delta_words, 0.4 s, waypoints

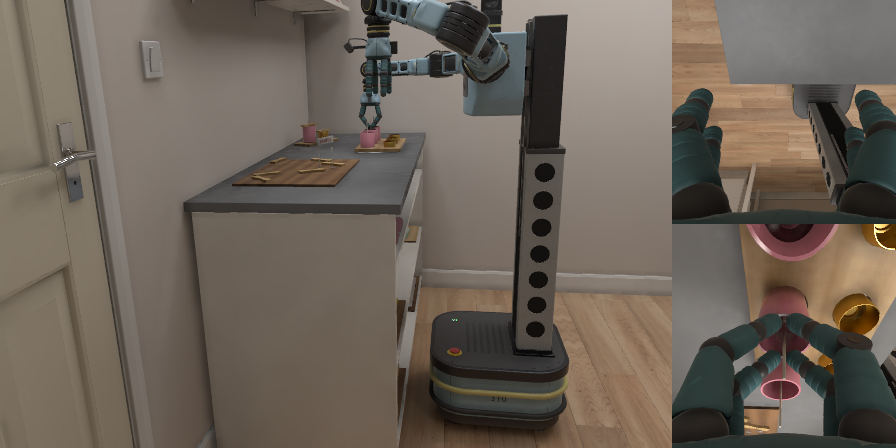R 134 255 2402, -2 99 -16, 99 0 -13, 3, tips 18 -9 131, 19 10 131, -19 9 131, -19 -10 131. L 112 76 1564, 0 100 0, 20 0 98, 112, tips 19 66 131, 19 -66 131, -19 -66 131, -19 66 131. Base. Camera 1171, -1 27 96, 100 4 0

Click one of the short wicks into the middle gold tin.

R up 6 tipaway 0 close 3t500505499i500494498m500495500r500505499 L away 1 B500500500
